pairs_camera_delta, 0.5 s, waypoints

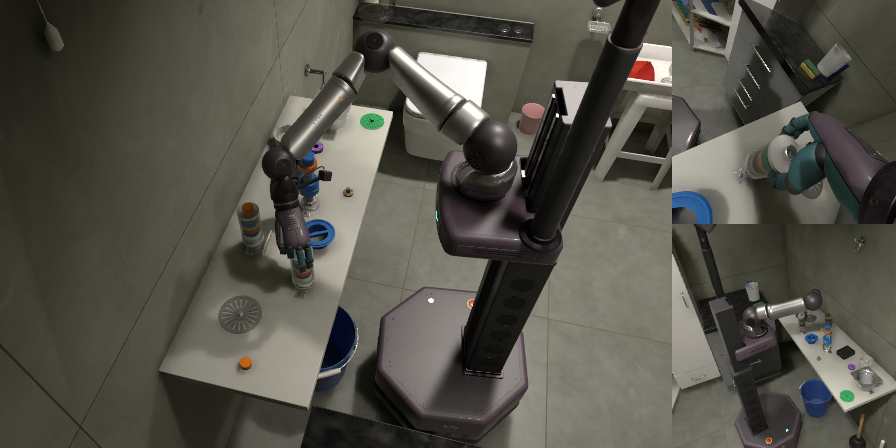R -83 76 1387, 1 63 78, 26 75 -61, 50, tips 15 13 124, 24 77 126, 7 78 125, -10 43 56, -22 42 51. Base. Camera 2070, 0 -63 -77

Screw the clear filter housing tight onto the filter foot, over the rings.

position x=+0 y=+0 z=-1 rotation rx=-0.5 ry=+14.9 rz=+19.0 grip=-15 thumb thumb_x=+3 thumb_y=+21 thumb_z=-3 index index_x=-1 index_y=-9 index_z=-1 middle middle_x=-1 middle_y=-9 middle_z=-2 ring ring_x=+0 ring_y=-1 ring_z=+0 little little_x=+0 little_y=+0 little_z=+0 | base forward=+0 left=+1 turn_left=+0.0
